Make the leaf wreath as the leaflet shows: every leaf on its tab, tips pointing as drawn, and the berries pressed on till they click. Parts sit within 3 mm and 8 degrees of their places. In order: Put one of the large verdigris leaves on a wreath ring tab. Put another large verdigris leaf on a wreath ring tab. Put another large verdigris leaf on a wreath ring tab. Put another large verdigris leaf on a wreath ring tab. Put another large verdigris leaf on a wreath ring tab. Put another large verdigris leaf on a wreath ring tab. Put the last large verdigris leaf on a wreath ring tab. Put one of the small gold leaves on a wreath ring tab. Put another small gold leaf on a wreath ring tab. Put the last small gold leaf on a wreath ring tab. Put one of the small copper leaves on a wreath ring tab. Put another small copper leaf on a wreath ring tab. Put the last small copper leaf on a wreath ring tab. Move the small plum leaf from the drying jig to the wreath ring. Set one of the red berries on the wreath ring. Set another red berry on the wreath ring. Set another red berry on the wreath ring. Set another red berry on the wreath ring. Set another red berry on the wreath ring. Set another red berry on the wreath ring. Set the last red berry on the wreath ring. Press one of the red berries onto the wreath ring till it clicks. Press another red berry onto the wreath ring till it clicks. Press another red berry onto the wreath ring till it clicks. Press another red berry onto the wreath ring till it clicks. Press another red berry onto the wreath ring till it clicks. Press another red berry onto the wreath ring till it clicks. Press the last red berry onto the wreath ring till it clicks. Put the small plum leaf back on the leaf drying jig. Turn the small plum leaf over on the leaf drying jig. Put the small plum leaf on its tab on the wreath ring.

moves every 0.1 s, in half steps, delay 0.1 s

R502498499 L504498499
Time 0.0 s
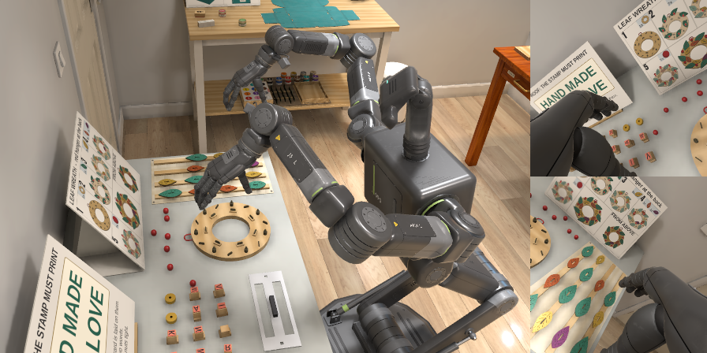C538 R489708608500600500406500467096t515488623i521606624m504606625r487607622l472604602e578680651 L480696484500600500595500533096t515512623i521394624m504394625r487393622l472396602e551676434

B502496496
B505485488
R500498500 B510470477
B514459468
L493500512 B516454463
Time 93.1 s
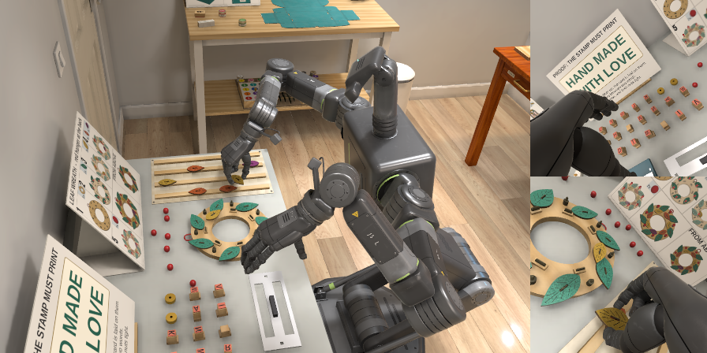C538 R484752565503600502413503451015t515525625i515566626m507543570r490541562l479539556e511708656 L510696435497600500598503518096t515512623i521394624m504394625r487393622l472396602e586700410

R545496366501586498500e399458271
R546500370501584498500e442424269
R542502380499578498500e481406291
R538508395499568498500e510422318
R530514423499552498500e521446365
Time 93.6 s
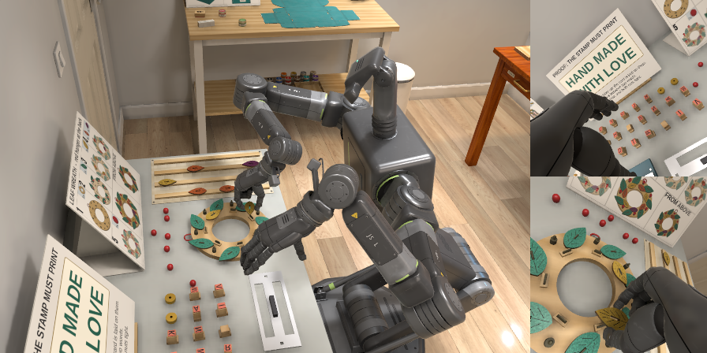C538 R495752533505600499402505518015t515525625i515566626m507543570r490541562l479539556e492695604 L510696434498600500598502518096t515512623i521394624m504394625r487393622l472396602e586700410

R520520448499536496500e520466411
R508522477498518499500e514480454
R504522493e505492482
R501512502e502498493
Re501502496
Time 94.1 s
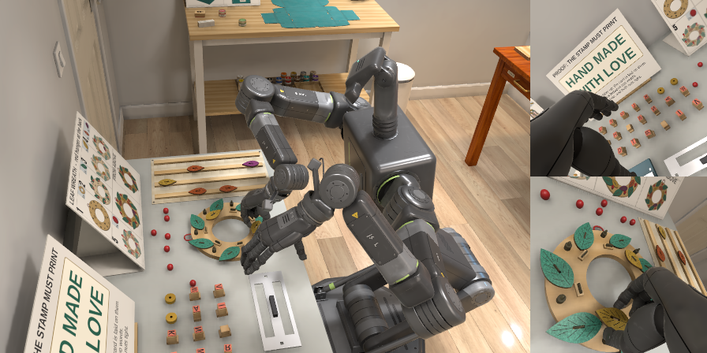C538 R499757521506600497410507544015t515525625i515566626m507543570r490541562l479539556e496687584 L510696435498600500598502518096t515512623i521394624m504394625r487393622l472396602e586700410

hold
R502498501
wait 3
R501498504
hold
hold
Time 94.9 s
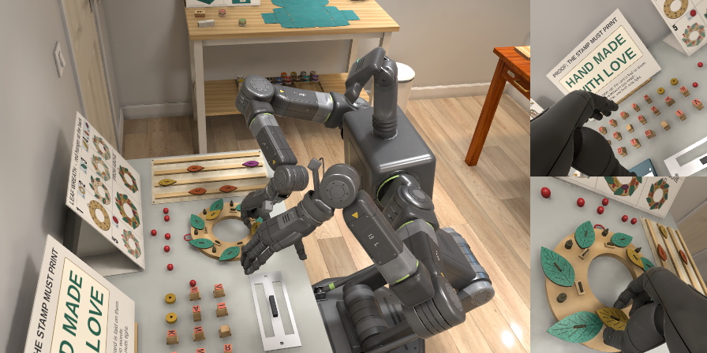C538 R499758521506600497410507544015t515525625i515566626m507543570r490541562l479539556e495687584 L510696435497600500598503518096t515512623i521394624m504394625r487393622l472396602e586700410

hold
R499500502
R494500502
R494504502
R499506502
R502508501
R502506501
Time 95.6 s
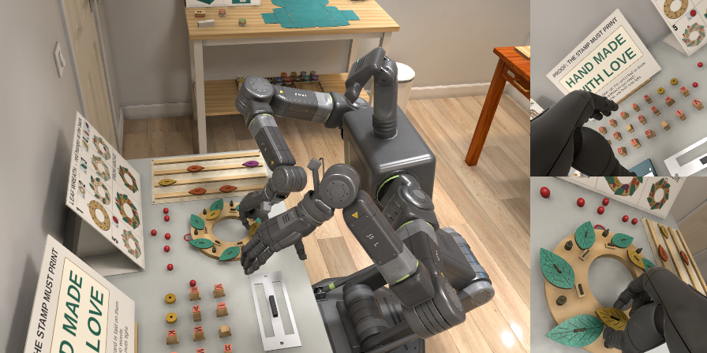C538 R498759521506600497410507544015t515525625i515566626m507543570r490541562l479539556e495687584 L510696435498600500598502518096t515512623i521394624m504394625r487393622l472396602e586700410

R502504501
hold
hold
hold
Rt501502500i500498500
Rt500499500i500499500
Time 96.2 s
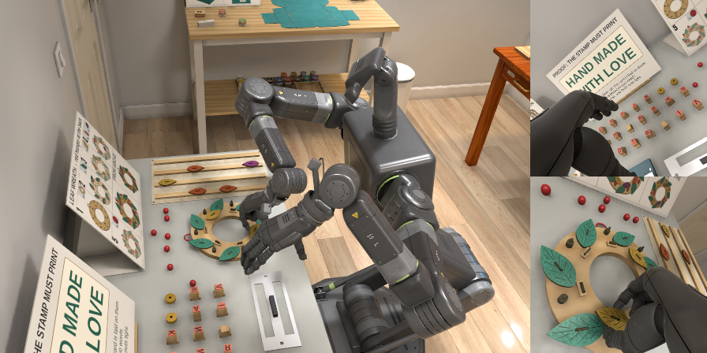C538 R498760521506600497410507544015t515525625i515566626m507543570r490541562l479539556e495688584 L510696435497600500598502518096t515512623i521394624m504394625r487393622l472396602e586700410

Ri500501500
Rt500498500i500502500
Rt500498500i500503500
Rt500497500i500503500
Rt500497500i500506500m500500502r500500502l500500502
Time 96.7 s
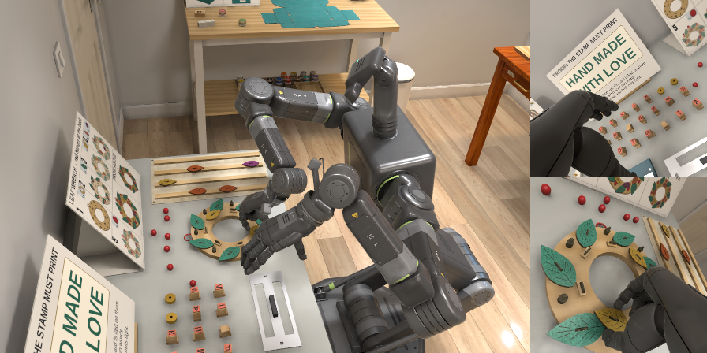C538 R498760521506600497410507544018t515522625i515568626m507543570r490541562l479539556e495688584 L510696435497600500598502518096t515512623i521394624m504394625r487393622l472396602e586700410

hold
Rt500500499m500500504r500500502
Ri500500499r500500502l500500502
hold
Rr500499501
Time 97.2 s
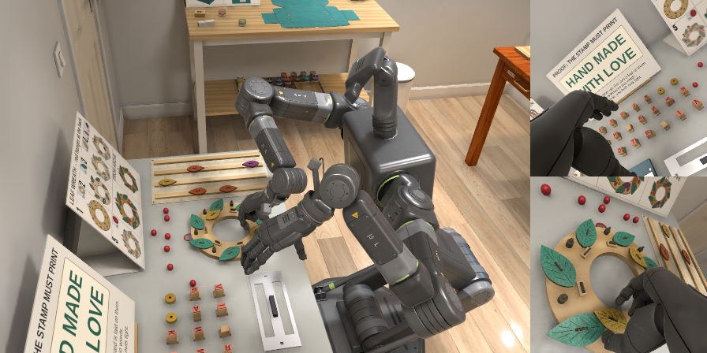C538 R498760521506600497410507544023t515520624i515573625m507543574r490541565l478539559e495688584 L510696435498600500598502518096t515512623i521394624m504394625r487393622l472396602e586700410

R501488502
R501472502
R496460507501502502500
R486462517501508502500
R465472531501516502500
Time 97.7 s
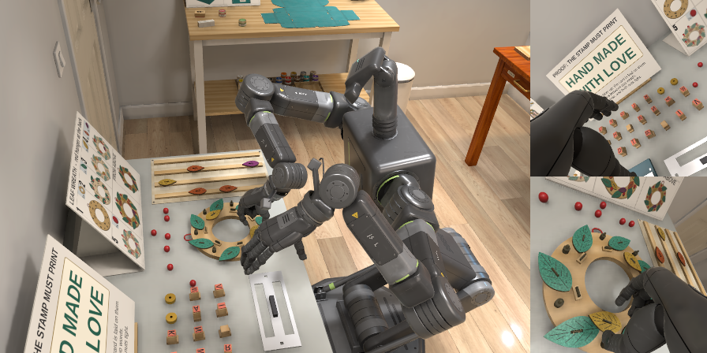C538 R498755522505600497411506544023t515520624i515573625m507543574r490540566l478539559e496686584 L510696435497600500598502518096t515512623i521394624m504394625r487393622l472396602e586700410

R441480548502526501500e497488540
R421488564503534503500e497490547
R409492574503542503500
R404498580501544504500
R401498583502544501500e498500544
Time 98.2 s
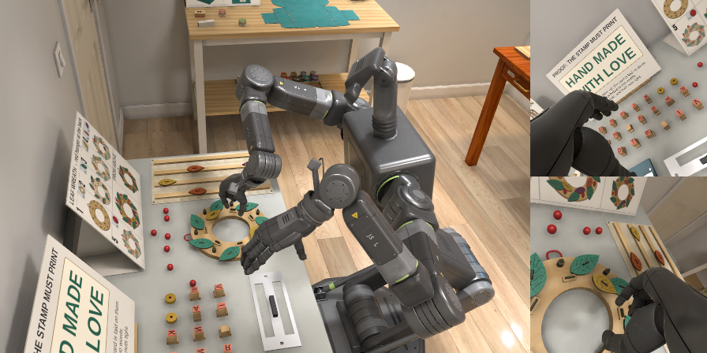C538 R480751535503600498425504566023t515520624i515573625m507543574r490540566l478539559e495684594 L510696435498600500598502518096t515512623i521394624m504394625r487393622l472396602e586700410

R401500583502544501500e503490530
R404496578503544503500e503494524
R402498580503544503500e497510520
R399498581503544503500e495516512
R400500581502544501500
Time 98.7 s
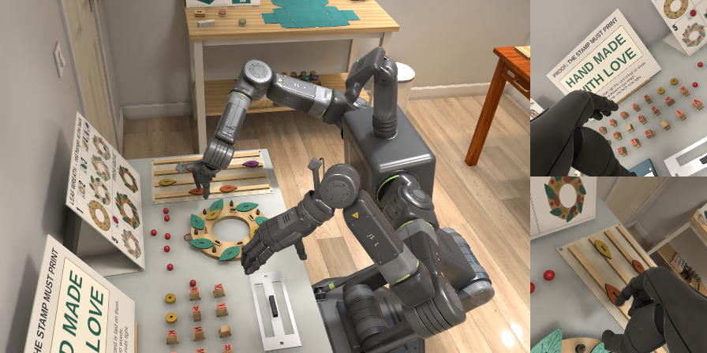C538 R455752555501600499455502589023t515520624i515573625m507543574r490540566l478539559e494684603 L510696435497600500598503518096t515512623i521394624m504394625r487393622l472396602e586700410

R402498580503544503500
R408500577503542503500
R414502571503538503500
R431508557502532501500
R450514542502522501500
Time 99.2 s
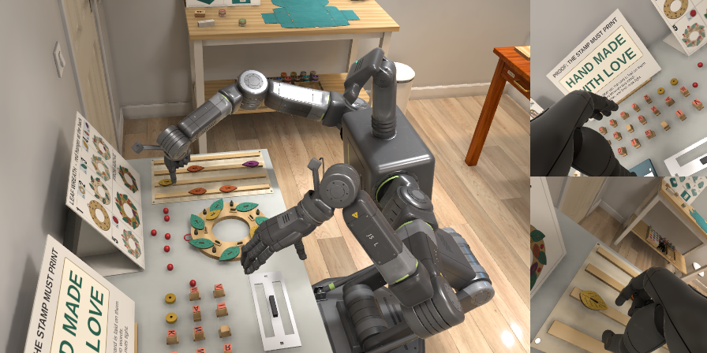C538 R432752573501600501489499599023t515520624i515573625m507543574r490540566l478539559e492691601 L510696435497600500598503518096t515512623i521394624m504394625r487393622l472396602e586700410

R473518522502512501500
R490516509
R499512502502502501500
hold
hold
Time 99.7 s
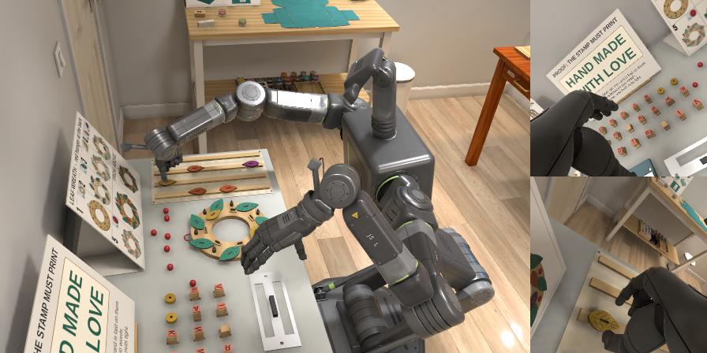C538 R426756577500600503498497600023t515520624i515573625m507543574r490540566l478539559e491697595 L510696435497600500598503518096t515512623i521394624m504394625r487393622l472396602e586700410

hold
R502516501
R502530501e501514496
R502538501498498501500e499514496
R501528502
hold
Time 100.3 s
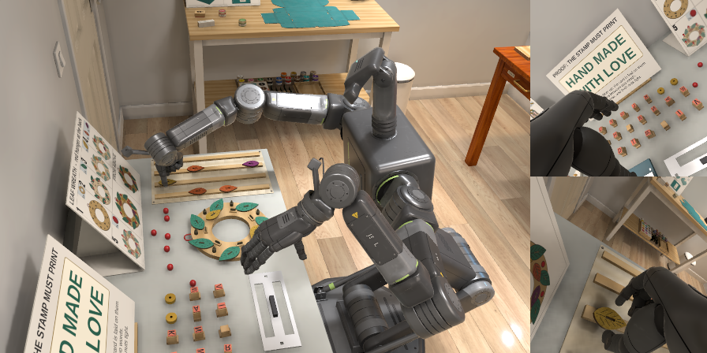C538 R426761577500600503497497600023t515520624i515573625m507543574r490540566l478539559e491700595 L510696435498600500598502518096t515512623i521394624m504394625r487393622l472396602e586700410

R503504503
hold
hold
hold
Rt500504500i500496500
hold
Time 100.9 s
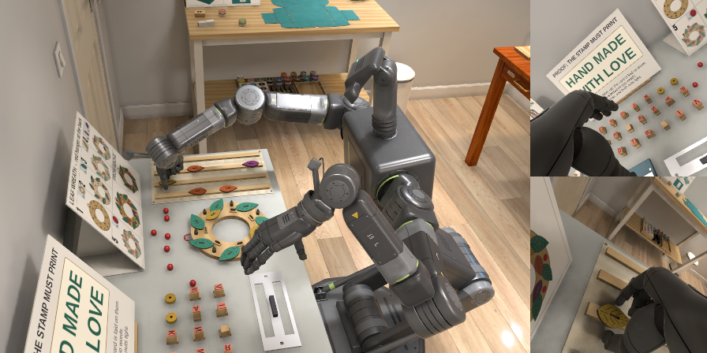C538 R427763577500600502497498600022t515521624i515573625m507543574r490540566l478539559e491700595 L510696435498600500598502518096t515512623i521394624m504394625r487393622l472396602e586700410

Ri500496500
Rt500503500i500496500
hold
Rt500503500i500496500
Rt500501500i500498500
Rt500502499i500498499m500500498r500501498l501500498
R501488502t500504499i500496499m500500497r500500497
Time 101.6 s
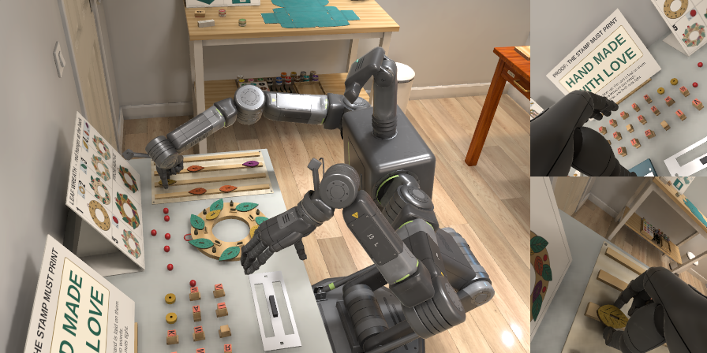C538 R427763577500600502497498600015t515525624i515567626m507543574r490540566l478539559e491700595 L510696435497600500598503518096t515512623i521394624m504394625r487393622l472396602e586700410

R501468502502500499500l500500497
R505450496502496501500m500500497r499501498
R513446486502486501500
R525454470502468501500t500503500r500501499
R537470454502450499500
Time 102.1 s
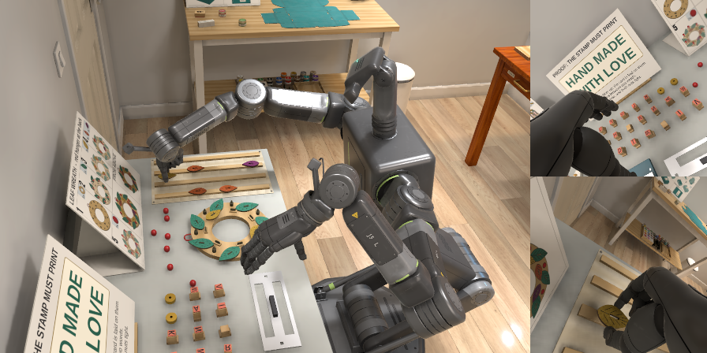C538 R428754575499600504491496600015t515525624i515567625m507543569r490541562l478539556e492696596 L510696435498600500598502518096t515512623i521394624m504394625r487393622l472396602e586700410

R546484437502432499500e511452532
R554492426500420500500
R558496421500416500500
R562498418500414500500
R560498420501414502500e508474521
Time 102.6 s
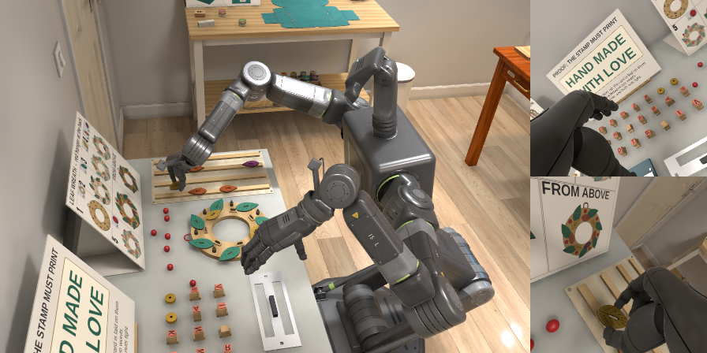C538 R440752558497600504435495576015t515525624i515567625m507543569r490541562l478539556e494685604 L510696435498600500598502518096t515512623i521394624m504394625r487393622l472396602e586700410

R560498418501414502500e509478518
R558496421501414502500e507484519
R558498421500414500500e506490519
R558498421498414501500e503498516
R560498418498412501500e501500512
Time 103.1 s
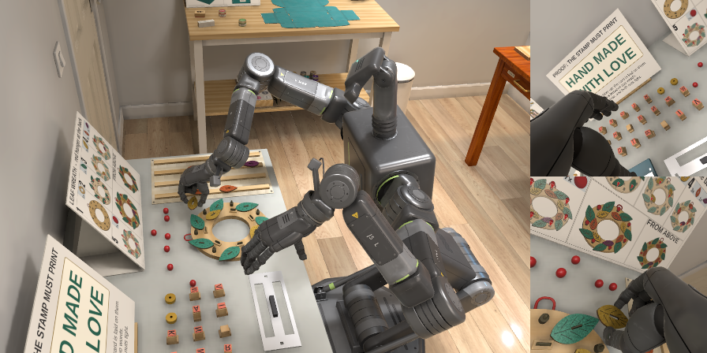C538 R454752538493600501401493512015t515525624i515567625m507543569r490541562l478539556e496681608 L510696435497600500598503518096t515512623i521394624m504394625r487393622l472396602e586700410

R560498418498412501500e499506511
R558498419498412501500e497510503
R555502424498418501500e494516500
R550506429496424501500e493516491
R542512442496436501500
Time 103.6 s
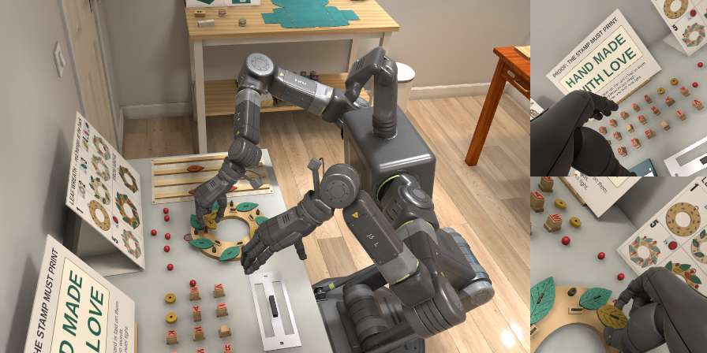C538 R468752517493600496418492443015t515525624i515567625m507543569r490541562l478539556e496682610 L510696435498600500598502518096t515512623i521394624m504394625r487393622l472396602e586700410

R528518461496454501500
R517522479496474501500
R506524492498490501500
R502520499
hold
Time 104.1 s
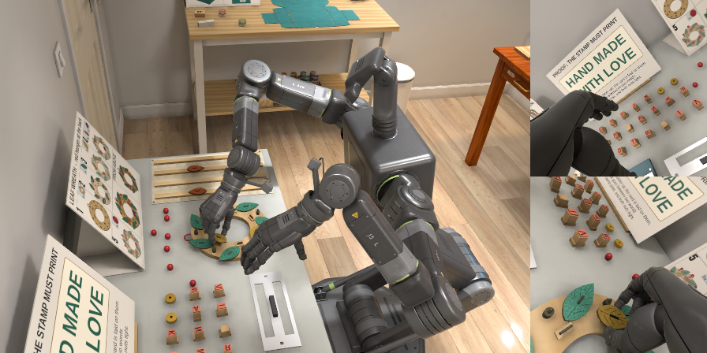C538 R473757510494600493438491422015t515525624i515567625m507543569r490541562l478539556e494686608 L510696435498600500598502518096t515512623i521394624m504394625r487393622l472396602e586700410

hold
hold
R499498502500498500500
R497500503500496500500
R497502503
R499504504
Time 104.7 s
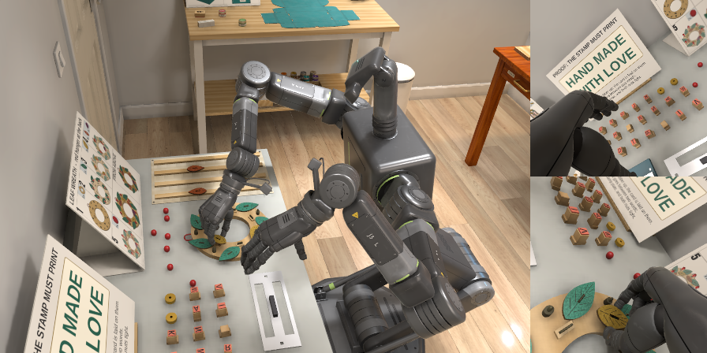C538 R473758510494600493439491421015t515525624i515567625m507543569r490541562l478539556e494687608 L510696435497600500598503518096t515512623i521394624m504394625r487393622l472396602e586700410

R501506504
R501506502
hold
R501500502
hold
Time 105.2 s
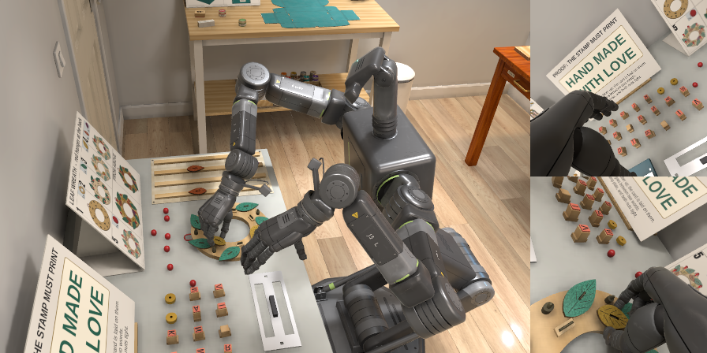C538 R472760510494600493439491421015t515525624i515567625m507543569r490541562l478539556e493689608 L510696435498600500598502518096t515512623i521394624m504394625r487393622l472396602e586700410

hold
Rt499502500i500498500
Rt499500500i500499500
Rt500499500i500501500
Rt500498500i500502500
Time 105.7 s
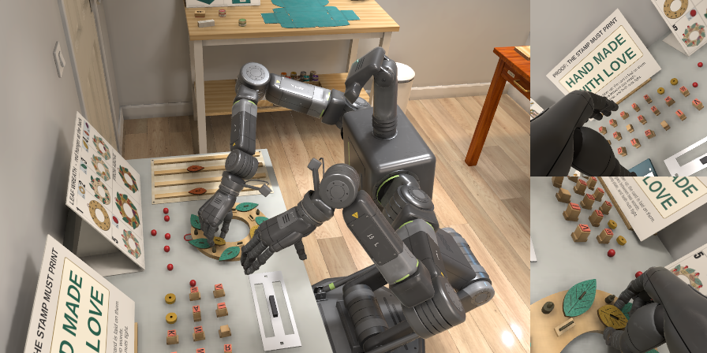C538 R473760510494600493439491421015t515525624i515567625m507543569r490541562l478539556e493689608 L510696435497600500598502518096t515512623i521394624m504394625r487393622l472396602e586700410

Rt501498500i500503500
Rt501497500i500504500
Ri500504500m500500502r500500502l500500502
Rt500498500r500499503
Rm499500504
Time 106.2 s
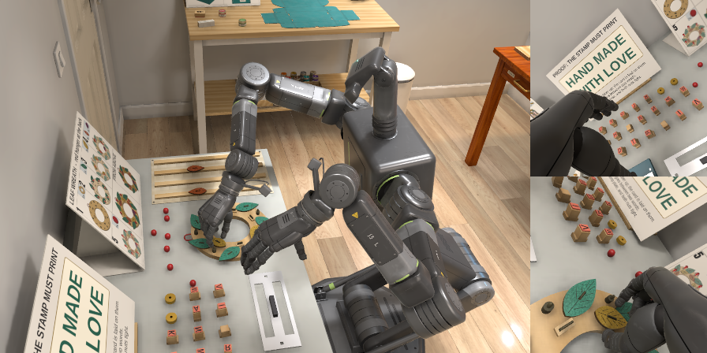C538 R473760510494600493439491421021t515521624i515572625m507543570r490541562l478539557e493689608 L510696435497600500598502518096t515512623i521394624m504394625r487393622l472396602e586700410

Rr500500502l501500502
R502488501
R502472501r500500501
R500460508500504500500m500500501e509472502
R497462518501512498500
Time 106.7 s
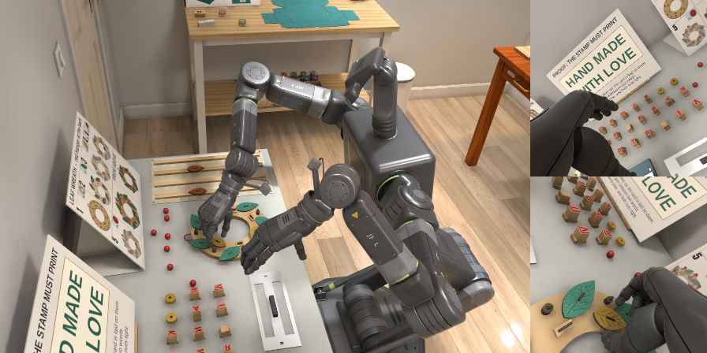C538 R473758510494600493439491421023t515520624i515573626m506543573r490541566l479539559e494688608 L510696435498600500598502518096t515512623i521394624m504394625r487393622l472396602e586700410

R492470536501528498500
R486482558501546498500
R480488576502560499500
R476494590502572499500e510482522
R475496595502578499500e511480516
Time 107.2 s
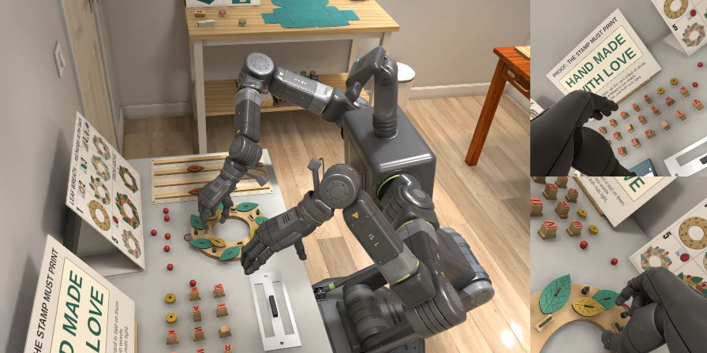C538 R470752520494600495420492441023t515520624i515573626m506543574r490540566l479539559e496682613 L510696435498600500598502518096t515512623i521394624m504394625r487393622l472396602e586699410

R473498595500578500500e508486514
R473500595501578498500e506492513
R472498598501578498500e505494511
R474500597501580498500e505492509
R474498597501580498500
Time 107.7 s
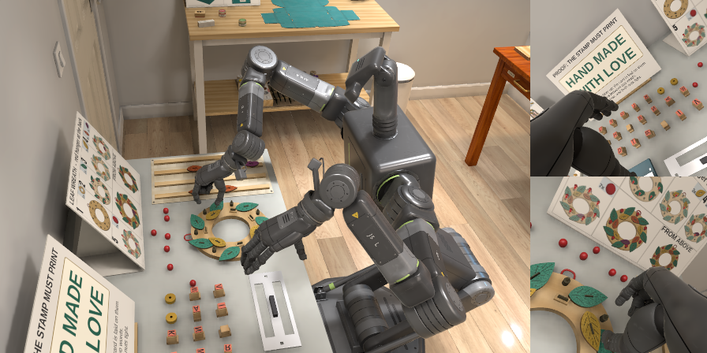C538 R463752543494600499400494503023t515520624i515573626m506543574r490540566l479539559e498679618 L510696435498600500598502518096t515512623i521394624m504394625r487393622l472396602e586700410

R474498597501578498500
R474500597501578498500
R472500600499580498500e500506508
R472500598499578498500
R472498598499578498500
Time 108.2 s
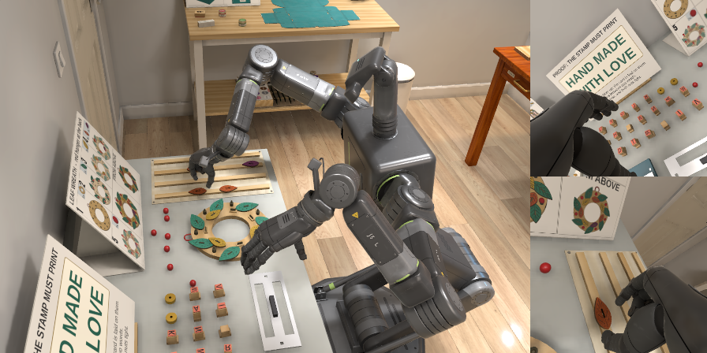C538 R456752566496600502423496564023t515520624i515573626m506543574r490540566l479539559e499680621 L510696435498600500598502518096t515512623i521394624m504394625r487393622l472396602e586700410

R474498597499578498500
R475502593499576498500e498518513
R477504586500570500500e496516507
R481508572500556500500e495512506
R488514551500540500500e498516507
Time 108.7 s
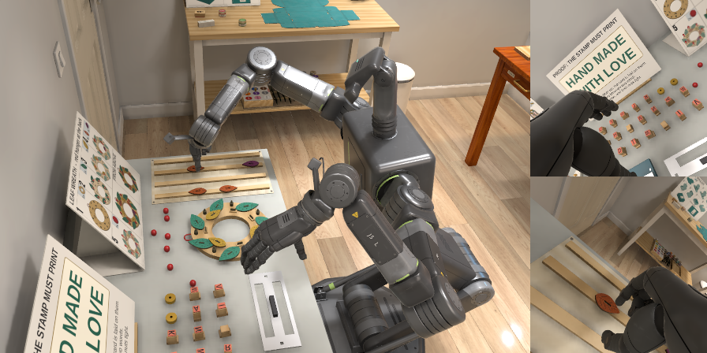C538 R449752589499600503478497597023t515520624i515573626m506543574r490540566l479539559e498684625 L510696435497600500598503518096t515512623i521394624m504394625r487393622l472396602e586700410

R494516531500522500500
R498516513500510500500
R499512504
hold
R502500501
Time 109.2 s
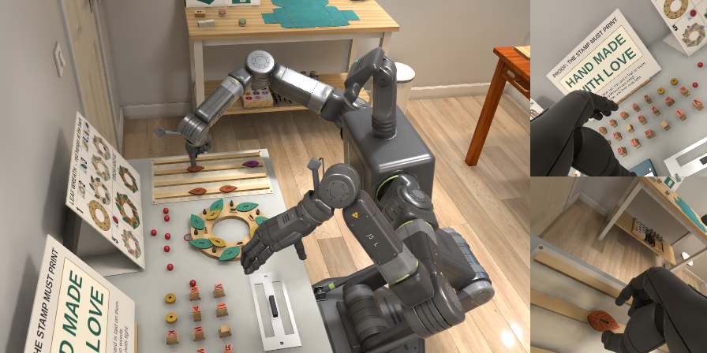C538 R447756596500600503498497600023t515520624i515573626m506543574r490540566l479539559e498687626 L510696435497600500598503518096t515512623i521394624m504394625r487393622l472396602e586700410

hold
hold
R501514502
R501530502
R501538502
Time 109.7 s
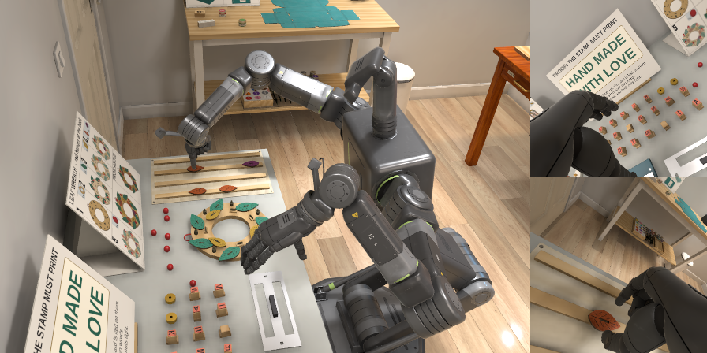C538 R447757596500600503497497600023t515520624i515573626m506543574r490540566l479539559e498687626 L510696435497600500598503518096t515512623i521394624m504394625r487393622l472396602e586700410

R501530502
R501516502
hold
hold
hold
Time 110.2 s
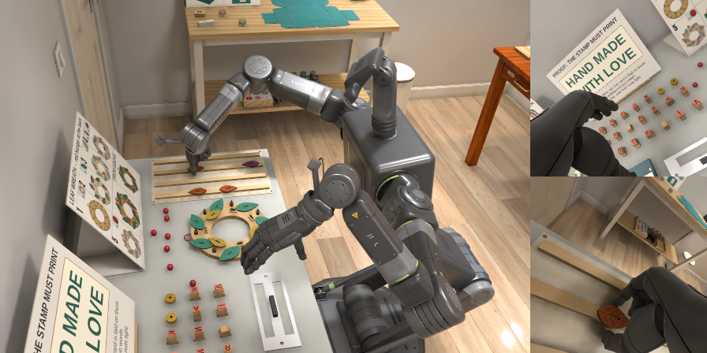C538 R447763596500600503497497600023t515520624i515573626m506543574r490540566l479539559e496691626 L510696435498600500598502518096t515512623i521394624m504394625r487393622l472396602e586700410

Rt500505500i500495500
hold
Rt500505500i500494500
Rt500504500i500494500
Rt500504500i500494500
Rt500503499i500496499
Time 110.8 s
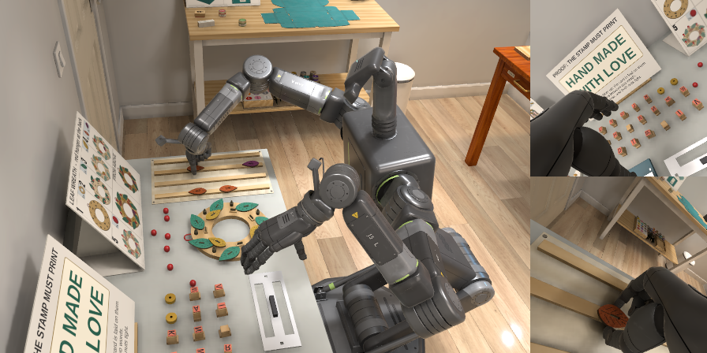C538 R447763596500600503497497600015t515525625i515568626m506543574r490540566l479539559e496691626 L510696435497600500598502518096t515512623i521394624m504394625r487393622l472396602e586700410

Rt500504499m500501498r500500498l500500498
Rm500500497r500500497
R502488501m500500497l500500497
R502468501m500500497r500501498
R503450495500496500500
R505444482502488499500e507464490
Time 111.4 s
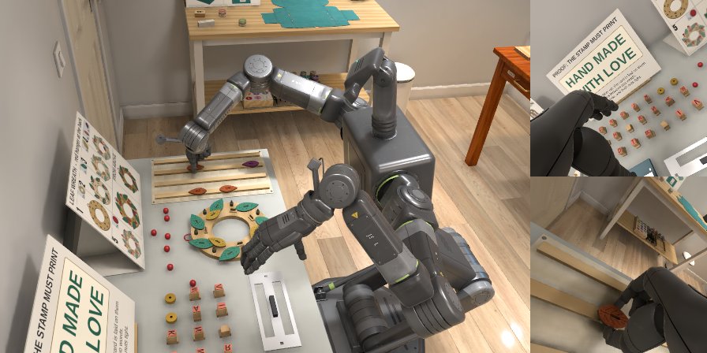C538 R447761596500600503497497600015t515525624i515567626m506543570r490541563l479539556e497690626 L510696435498600500598502518096t515512623i521394624m504394625r487393622l472396602e586700410

R511454457502474501500
R517468429502458501500
R524484404502442501500
R526492388502434501500
R527496384502430501500e495484454
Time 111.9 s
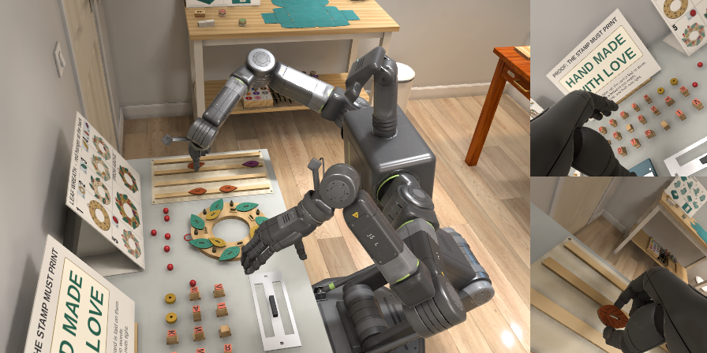C538 R450752583498600504471495596015t515525624i515567626m506544569r491541562l479539556e498683621 L510696435498600500598502518096t515512623i521394624m504394625r487393622l472396602e586700410

R528498382502428501500e495484447
R530496379501426502500e497484447
R530498381501428502500e497490455
R529498383501428502500e497496453
R529498383501428502500e497498455
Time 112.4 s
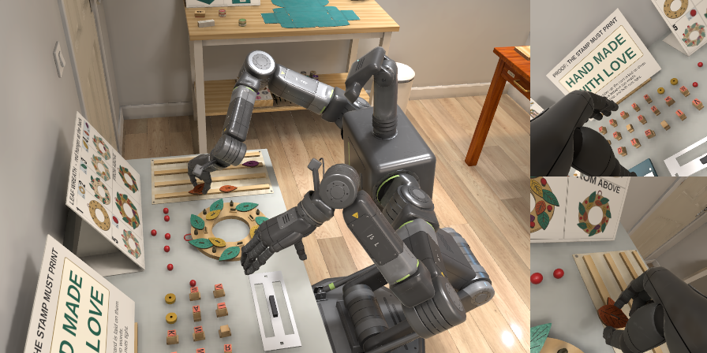C538 R456751553494600505421493561015t515525624i515567626m506544569r491541562l479539556e497680609 L510696435498600500598502518096t515512623i521394624m504394625r487393622l472396602e586700410

R528500388499432502500e498500457
R526504395499436502500e497506459
R521510415499448502500e497508468
R514520440499462502500
R508524469498478501500
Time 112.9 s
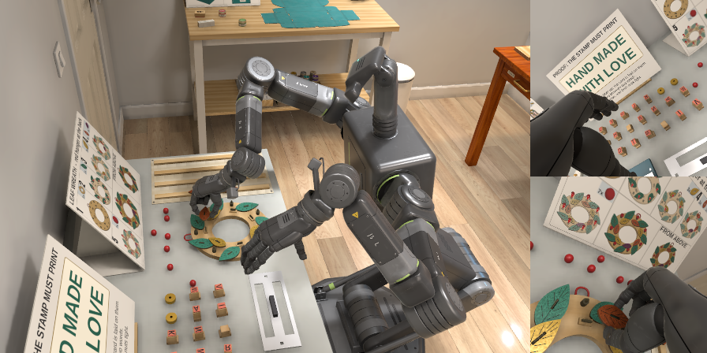C538 R463752526491600502401491510015t515525624i515567626m506544569r491541562l479539556e496680598 L510696435497600500598503518096t515512623i521394624m504394625r487393622l472396602e586699410

R502522487
R502516499498498501500
hold
hold
hold
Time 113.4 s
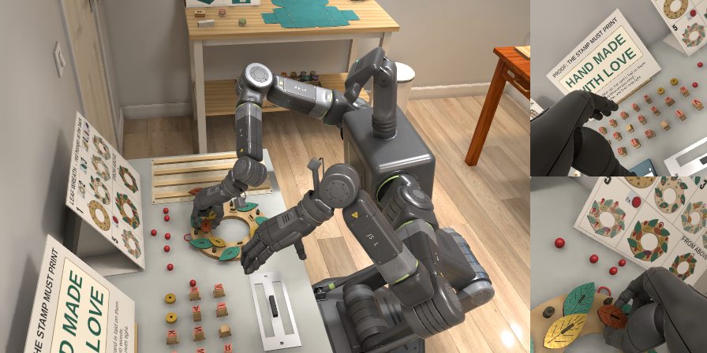C538 R464758522491600500400491500015t515525624i515567626m506544569r491541562l479539556e495683596 L510696435497600500598503518096t515512623i521394624m504394625r487393622l472396602e586700410

R499500504500498500500
R500502506500496500500
R500504506
R501504504
R501506502
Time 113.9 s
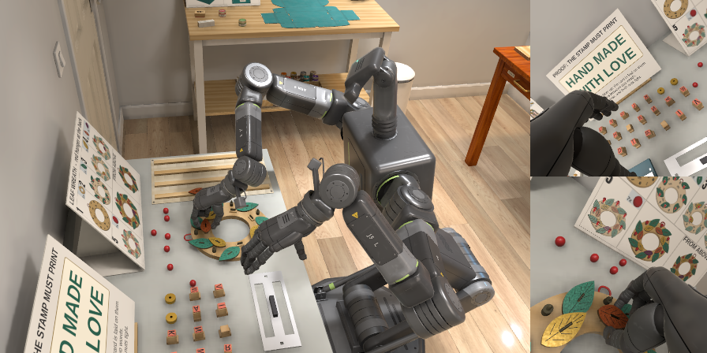C538 R463758522491600500400491499015t515525624i515567626m506544569r491541562l479539556e495683597 L510696435498600500598502518096t515512623i521394624m504394625r487393622l472396602e586700410

R502508501
hold
hold
R501498502
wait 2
Rt500502500i500498500
Rt500499500i500499500
Ri500501500
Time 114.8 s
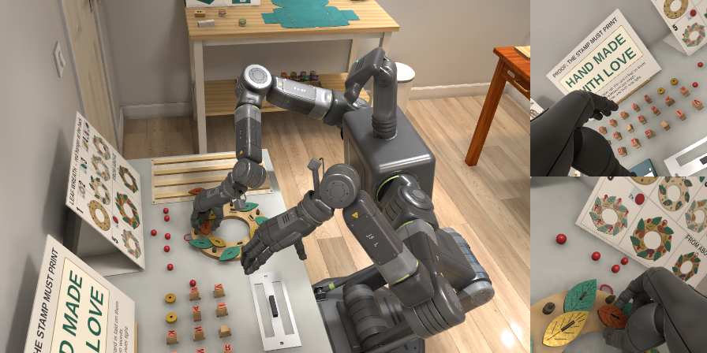C538 R463760522491600500400491499015t515525625i515568626m506544569r491541562l479539556e494684597 L510696435498600500598502518096t515512623i521394624m504394625r487393622l472396602e586700410

Rt500498500i500502500
Rt500498500i500503500
Rt500497500i500504500
Rt500497500i500504500m500500502r500500502l500500502
hold
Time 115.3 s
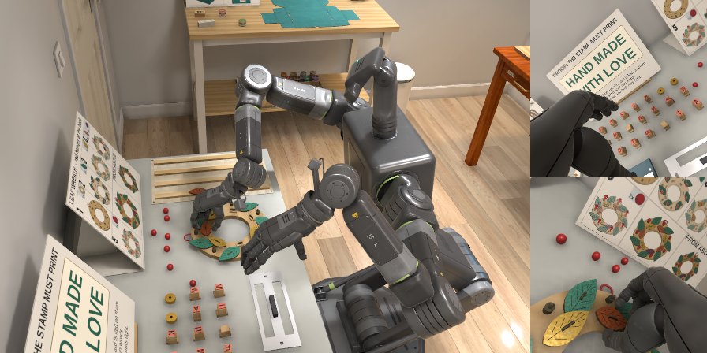C538 R463760522491600500400491499021t515522625i515572626m506544569r491541562l479539556e494684597 L510696435497600500598502518096t515512623i521394624m504394625r487393622l472396602e586700410

Rm500500502r500499503
Rm500500502l500500502
R501488502m500500502
R501472502m500500502
R500460506499494498500m500500502
R500460515499486498500
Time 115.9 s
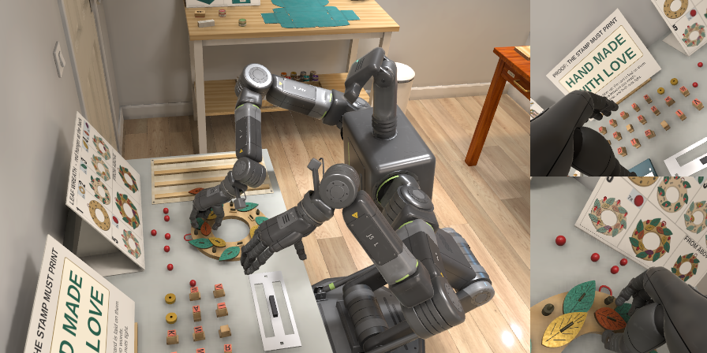C538 R463758522491600500400491499023t515520625i515574626m506543573r491540566l478539559e495684597 L510696435498600500598502518096t515512623i521394624m504394625r487393622l472396602e586700410

R496470530499472498500e508482556
R490480546499458498500e510490585
R487488562499442498500e516498612
R487496570501432498500
R486496573501428498500
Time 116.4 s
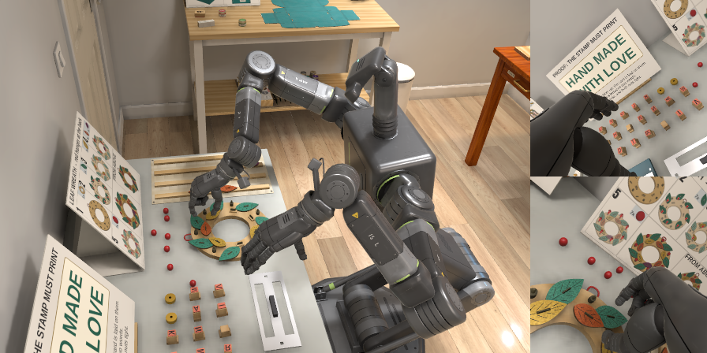C538 R462752530493600498404493472023t515520625i515574626m506543574r491540566l478539559e497681614 L510696435498600500598502518096t515512623i521394624m504394625r487393622l472396602e586700410

R486498573501430498500
R486498568501434498500
R487498564499436498500
R486498558500440500500
R486498560500440500500e513566552
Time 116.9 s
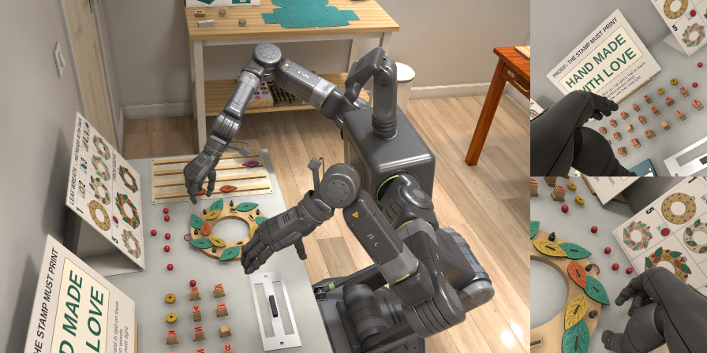C538 R458752547497600496435495424023t515520625i515574626m506543574r491540566l478539559e503686638 L510696435497600500598503518096t515512623i521394624m504394625r487393622l472396602e586700410

R487498562502436499500e505584540
R488502566502434499500e504574528
R487506564502434499500e499556511
R490506553502444501500
R494512537502458501500
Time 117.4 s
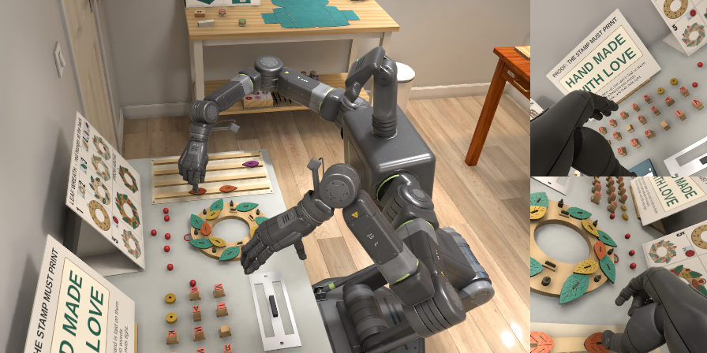C538 R454752562499600496482496402023t515520625i515574626m506543574r491540566l478539560e505702647 L510696435498600500598502518096t515512623i521394624m504394625r487393622l472396602e586700410

R498516523502474501500
R499518511
R501514504
hold
R502500501500500500500
